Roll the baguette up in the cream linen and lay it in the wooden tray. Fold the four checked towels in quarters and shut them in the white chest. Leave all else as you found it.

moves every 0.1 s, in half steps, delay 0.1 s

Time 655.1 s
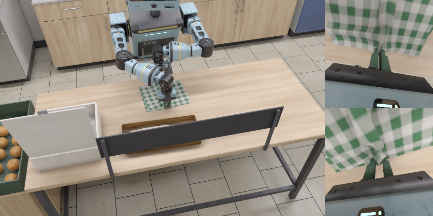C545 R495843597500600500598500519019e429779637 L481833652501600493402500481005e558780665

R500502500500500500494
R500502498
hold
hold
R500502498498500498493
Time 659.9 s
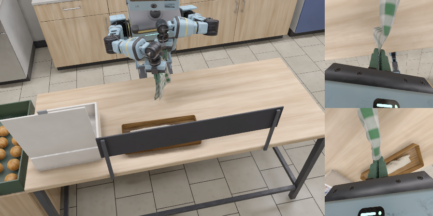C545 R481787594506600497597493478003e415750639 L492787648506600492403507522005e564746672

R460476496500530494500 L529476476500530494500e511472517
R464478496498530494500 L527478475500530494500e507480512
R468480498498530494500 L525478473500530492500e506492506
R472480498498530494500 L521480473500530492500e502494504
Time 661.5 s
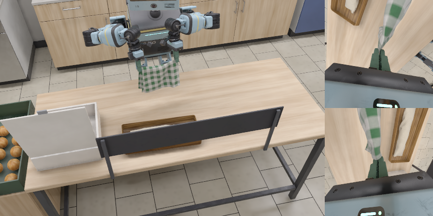C545 R457772600510597476541474413003e385743647 L509772618509597475459526587004e565739676

R489494509496528496500 L505496480494530494500
R492496504496526496500e491488510 L503498486494528494500
R496500502498518498500 L500498494498516498500
L502498498500506500500
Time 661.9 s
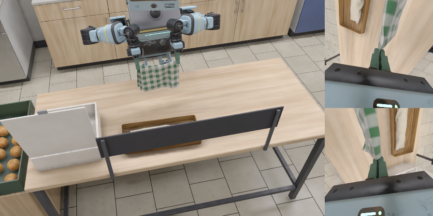C545 R455770602507595471521470407003e383741649 L510770613507595470479531593004e566740675

hold
hold
hold
hold
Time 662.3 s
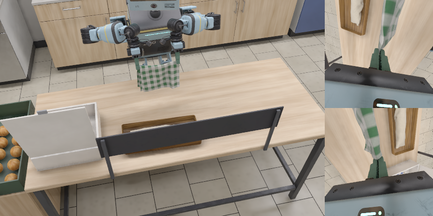C545 R455770602506595470518469406003e383741649 L510770613505595470482531593004e566740675

hold
hold
hold
hold
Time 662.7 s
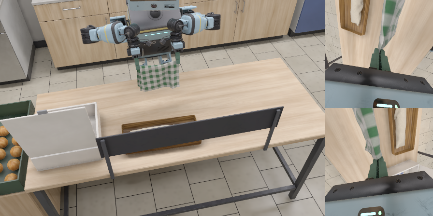C545 R455770602506595470518470406003e383741649 L510770613506595470482531593004e566740675

hold
hold
hold
hold
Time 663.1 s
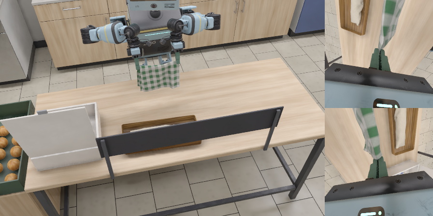C545 R455770602506595470518470406003e383741649 L510770613506595470482531593004e566740675

hold
hold
hold
hold
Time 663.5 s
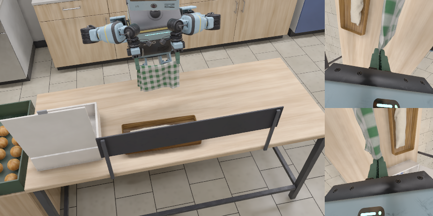C545 R455770602506595470518470406003e383741649 L510770613506595470482531593004e566740675

B501498500
B501496500
B502493500
B503491499
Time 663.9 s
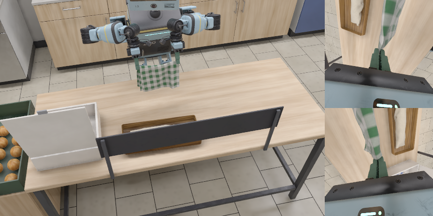C545 R454770602506595470518469407003e382741648 L510770613505595470482531593004e566740675

B504488499
B505486499
B506483500
B507481499
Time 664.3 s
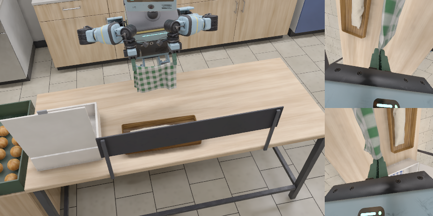C545 R450770600506595470518469406003e377741646 L506770611505595470482531593004e561740672

B507479499
B508477499
B509474499
B509473499
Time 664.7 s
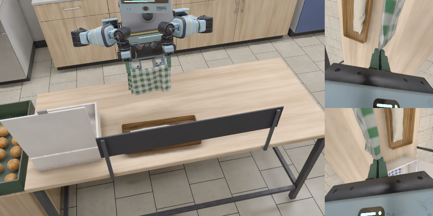C545 R441770594506595470518469406003e369741641 L496770605505595470482531593004e553740667

B510471499
B511469499
B511468498
B511466498
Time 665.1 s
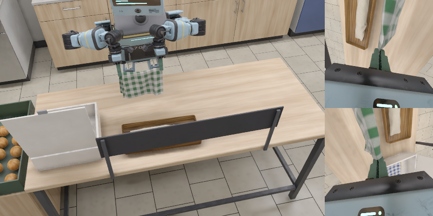C545 R430770588506595470517469406003e357741634 L486770599505595470482531593004e541740660

B512465498
B513464499
B513463499
B513462498
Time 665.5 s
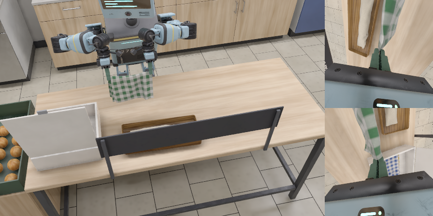C545 R414770579506595470517469406003e342741627 L470770589505595470483531594004e527740651

B513460498
B513460498
B514460498
B514460498
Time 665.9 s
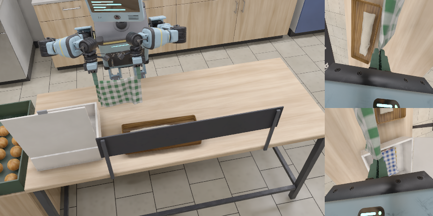C545 R400770571506595470516469406003e326741618 L455770581505595470483531594004e511740641

B514460499
B514460499
B513461498
B513461498
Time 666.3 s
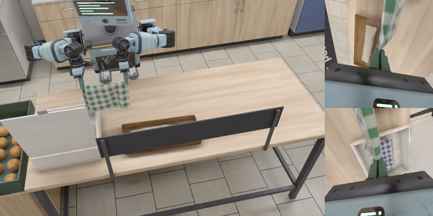C545 R381770561505595470516470406003e310741609 L437770570505595470484531594004e494740631

B513461498
B513462498
B513463498
B513464499
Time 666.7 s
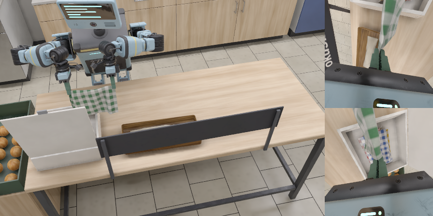C545 R364770552505595470515470406003e294741601 L420770561505595470484531594004e478740622

B512466499
B511467498
B510468498
B510470499
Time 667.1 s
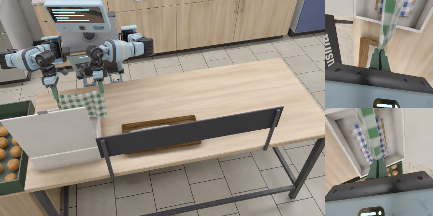C545 R350770544505595470515470406003e279741593 L406770553505595470485531594004e464740614

B510473499
B509475499
B508476499
B508477499
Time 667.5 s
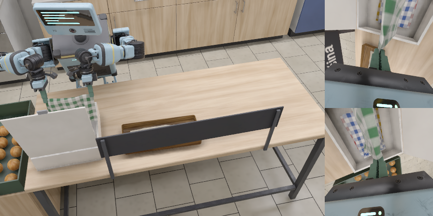C545 R338770538505595470514470406003e268741587 L394770547504595470485531594004e452740607

B507480499
B506483499
B505485499
B504487500
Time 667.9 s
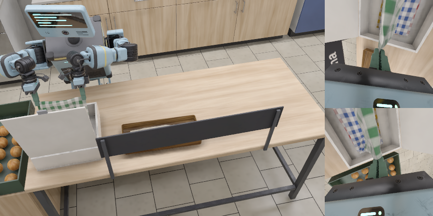C545 R330770534505595470514470406003e259741583 L386770542504595470485531594004e444740602

B503490500
B503493499
B502495499
hold
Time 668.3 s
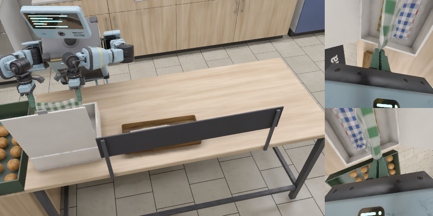C545 R325770531505595470514470406003e255741581 L381770540504595470486531594004e439740600

hold
hold
hold
hold
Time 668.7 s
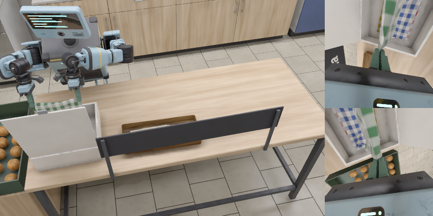C545 R324770531505595470514469406003e254741581 L380770540504595469486531594004e439740599

hold
hold
hold
L500500500
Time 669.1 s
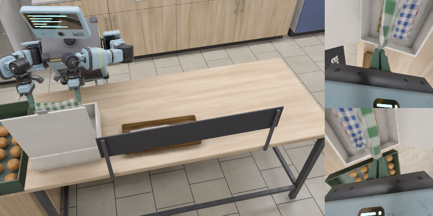C545 R324770531505595470514470406003e254741581 L380770539504595470486531594004e439740599

R500500500
hold
hold
hold
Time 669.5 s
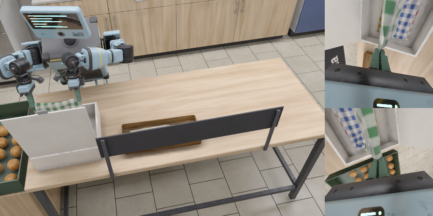C545 R324770531505595470514470406003e254741581 L380770539504595470486531594004e439740599

hold
hold
hold
hold
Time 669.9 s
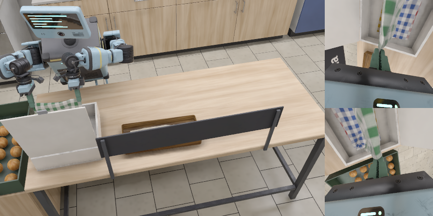C545 R324770531505595470514470406003e254741581 L380770539504595470486531594004e439740599

hold
hold
hold
R503506486498498500500 L505506488496498500500
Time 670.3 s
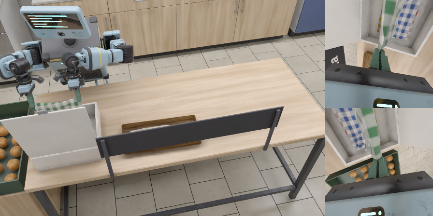C545 R324770531505595470514470406003e254741581 L380770539504595469486531594004e439740599

R506512468494496500500 L509514474494496498500
R511520451492496500500 L514526459492496498500
R513524439490496499500 L517532449492498498500
R511528437490498499500 L517534447492496498500
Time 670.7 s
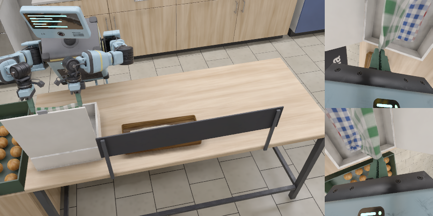C545 R326774523506594466517466408003e256743579 L382774533506594465484535592004e439742598

R511528441492498498500e517516487 L515534451492496498500
R507526452494498498500e515508491 L512532459494498498500
R504524462496500500500e512508493 L512530465
R504522468496500500500e513512491 L510526468496500500500
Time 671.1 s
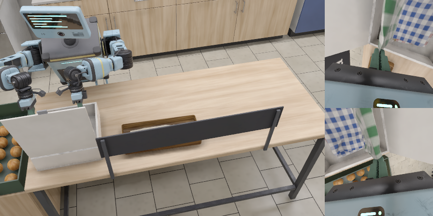C545 R328779513508592462518461410003e260746576 L384781524507592462482539590004e437747596

R504522470496500500500 L510528470
R502522472 L507528474496500498500
R501522474498502500500 L507526474
R501522474496502500500 L507528476
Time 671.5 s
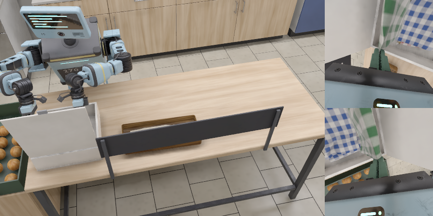C545 R330785506508591460518460410003e263749574 L385787517507591459483541589004e436751594

R501524476 L509526476498498498500
R501526476 L509526476e494508498
R501526476 L507528478
R499526478 L507528478
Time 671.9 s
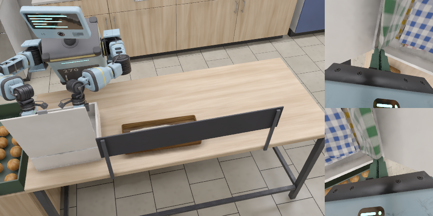C545 R331790501508591459518458411003e266751572 L387793512508591459482542589004e434754593

R499524478 L507528480
R499522482 L507524484
R499520490 L507520490
R498514498 L504516498
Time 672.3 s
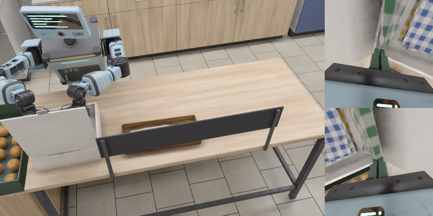C545 R332796497508591459518459411003e268755570 L387798508508591459482542589004e432757591

R496510504 L502512504
R493508510 L501508510
R493506514 L501506514
R493504516 L501504518
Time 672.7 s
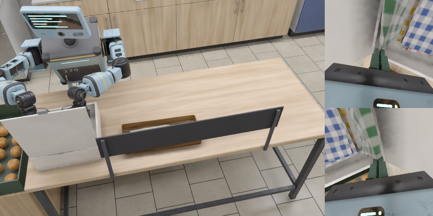C545 R331798498508591459518458411003e267756570 L387801509508591458482542589004e433758591

R493502518 L501504520
R493500522 L499502522502500500500
R493498524e481488509 L499500524
R491498526502500500500e479492509 L499500526
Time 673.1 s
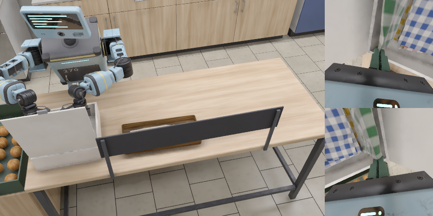C545 R331798503508591459518458411003e264756571 L386801513507591459482542589004e436758592

R490500528e482494507 L498500528
R490500528e482496507 L498502528502500498500
R490500528502502500500 L498502530
R492502530 L496502530504500500500
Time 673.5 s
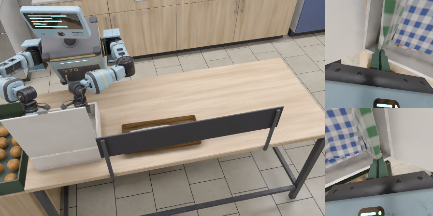C545 R329798508508591460518459411003e260755573 L385801519508591459483541589004e439757593

R492502530504500502500 L496504530e510492505
R490504530504500502500 L498508530
R490508530 L498510532504498498500
R490510532504502500500 L496512532
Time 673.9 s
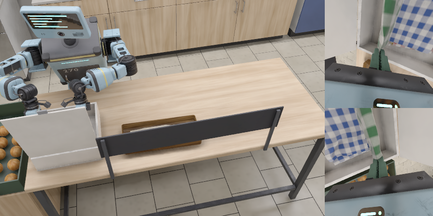C545 R328799514508592462518461410003e257755574 L384802525507592460483540590004e442757595

R490512532 L496514532504500500500
R492512530504500502500 L496516532504500500500
R492516530504500502500 L498518532504500500500
R490520532 L498522530504500498500
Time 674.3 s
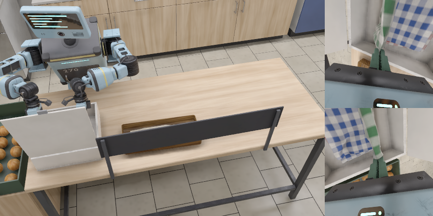C545 R327802520507593463518463409003e253756575 L383805531507593463482538591004e444758595

R490522532504500500500 L496524530504500498500
R490524530 L496526532504500500500
R492524530504502502500e486500507 L496528530504500500500
R492524530504502502500 L498528530
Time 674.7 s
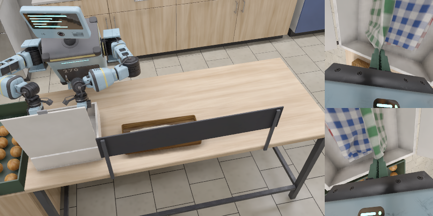C545 R326807528507594466518465408003e250758577 L381811539506594466482535592004e446760596

R492524528 L498528530e506502502
R490528530502500500500 L496530530502498498500
R490528530502500500500 L496530528
R493526526 L496530528504500500500
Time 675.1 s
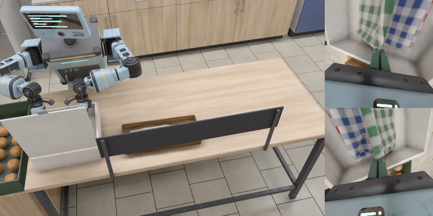C545 R324813534507594467519466408003e247759578 L380817545506594466482534592004e448761596

R493524524 L499526526
R493522524502500502500 L499526524
R493520524 L499524524502500498500
R493520522504502500500 L499522524
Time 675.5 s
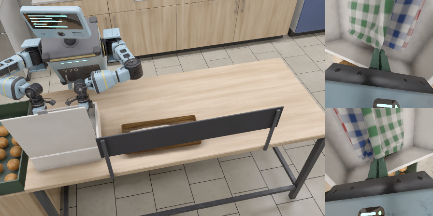C545 R324817538507594468519467407003e245761579 L379822549506594467482533593004e449764596

R493518520 L499520520
R493514516 L499516516502500500500
R495510510 L501512510
R498504506502500502500 L502506506
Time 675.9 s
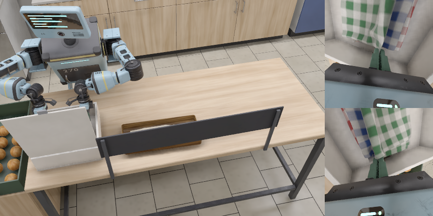C545 R323821542507595469518469407003e244763579 L378826553505595469482532593004e449766596

L502504504502500498500
hold
hold
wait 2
R498500500498500500518 L504500500500500498517
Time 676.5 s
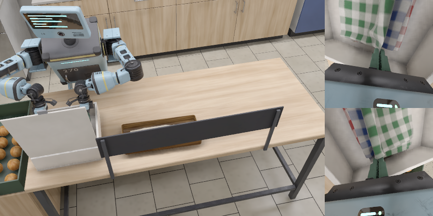C545 R323822543506595470519470407003e244763579 L378827554505595469482531593004e449767596

hold
L500500502
hold
R500500500500500500520 L500500502500500500521
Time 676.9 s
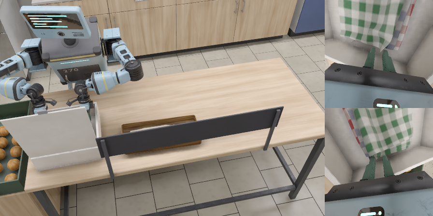C545 R322822543506595469519469407021e243763579 L379827554506595469482531593021e449767596

R498500502
R498500502500500500527 L500500502500500500528
R500500504
L498500504
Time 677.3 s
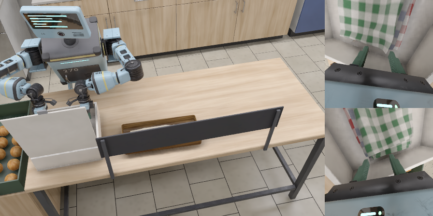C545 R322822543506595469519469407061e243763579 L379827554506595469482531593062e449767596

R500496504 L498496504
R498488504502500500500 L500488506502500502500
R496476506 L502478506
R496466506502500500500 L502468506502500500500
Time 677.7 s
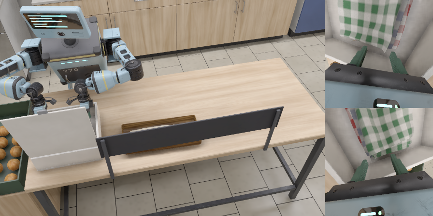C545 R322821544506595470519469407062e243763580 L378826555506595470482531593063e449766596

R498460506e500474506 L502460506
R498458504 L502454504
R498454502502500500500 L502450504502500500500
R496450500 L504444500e502464508
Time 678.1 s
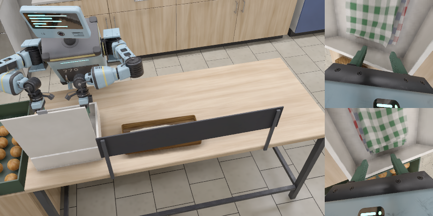C545 R321811545506595471519470406062e242758581 L379816557506595471482530594063e450762597

R494446498502500500500 L504434498502500500500
R496440496502500500500 L506426498504500500500
R496440496504500502500 L506426498
R496442496 L506428498
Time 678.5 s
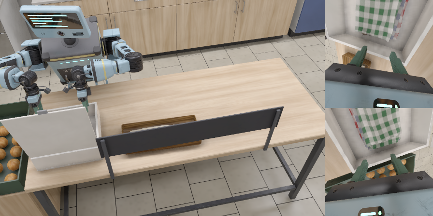C545 R320800545506596472519472406062e242754582 L380803556505596473482528594063e450755599

R496456496502500500500 L504444498502500500500
R498468498 L502460498
R498484498502500500500 L502478498502498500500
hold
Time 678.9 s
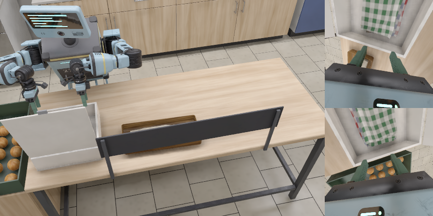C545 R319790544505596474519474405062e243750583 L381790556505596474482526595063e449749600

hold
hold
B500502500
B499505500
B498510501
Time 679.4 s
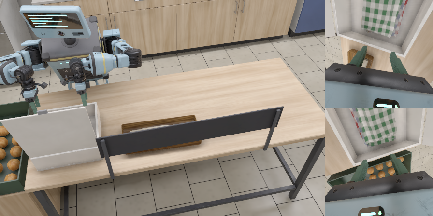C545 R319790544505597475519474405062e244750583 L381789556505597475481526595063e449749600

B497515501
B496520501
B496524501
B495528502
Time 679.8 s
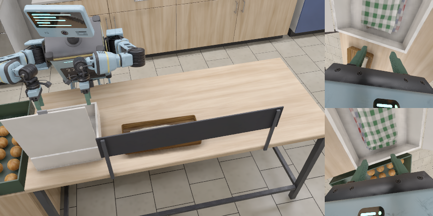C545 R326790546505597475519474405062e250750585 L387789558506597475481526595063e455749603

R502500500 L500500500 B494531502
B494533502
B494535502
B493536502
